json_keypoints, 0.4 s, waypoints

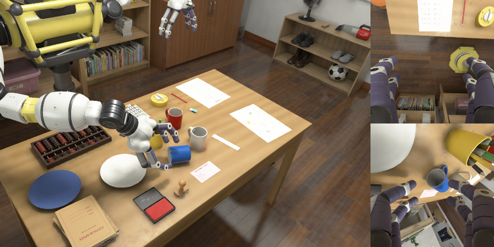R 969 11 99, 24 62 -75, -48 74 46, 95, tips 30 -60 235, 29 61 235, -29 60 235, -29 -60 235. L 335 647 304, 0 0 -100, 0 -100 0, 202, tips 29 117 235, 29 -117 234, -29 -117 234, -29 117 234. Camera 1669 -660 1020, -53 59 -61, 69 72 9
{"right": {"points": [940.1, -62.8, 189.4, 996.5, -31.4, 73.0, 940.7, 54.2, 126.0], "thumb": [29.6, -59.9, 234.5], "index": [29.5, 60.7, 234.5], "middle": [-29.5, 60.4, 234.9], "ring": [-29.5, -59.9, 234.6]}, "left": {"points": [334.3, 647.5, 424.2, 334.8, 536.4, 304.5, 334.3, 758.1, 304.0], "thumb": [29.5, 116.9, 234.5], "index": [29.5, -116.9, 234.5], "middle": [-29.5, -116.9, 234.5], "ring": [-29.5, 116.9, 234.5]}}

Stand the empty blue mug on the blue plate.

{"right": {"points": [955.6, -67.0, 181.9, 1021.2, -2.6, 85.6, 928.5, 51.4, 127.4], "index": [29.5, 60.2, 234.5], "middle": [-29.5, 60.0, 234.8], "ring": [-29.5, -60.6, 234.0]}, "left": {"points": [334.3, 647.4, 424.1, 334.7, 536.4, 304.3, 334.2, 758.1, 304.0]}}
